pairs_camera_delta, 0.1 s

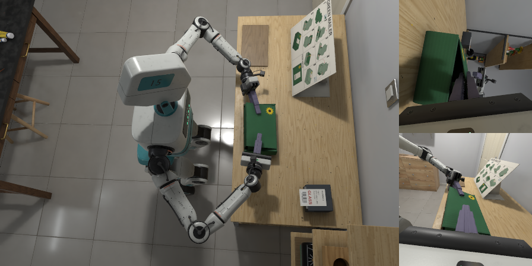R 282 17 1511, 23 -76 61, 97 16 -17, 0. L 288 -103 1593, 23 95 -22, 19 -27 -94, 9. Base. Camera 1606, -11 -31 -94

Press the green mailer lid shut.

R: position x=+26 y=+14 z=+8 rotation rx=-1.7 ry=+0.1 rz=+0.3 grip=+1 | L: position x=+0 y=+0 z=+0 rotation rx=-0.3 ry=+0.4 rz=+0.0 grip=-9 | base forward=+0 left=+0 turn_left=+0.0
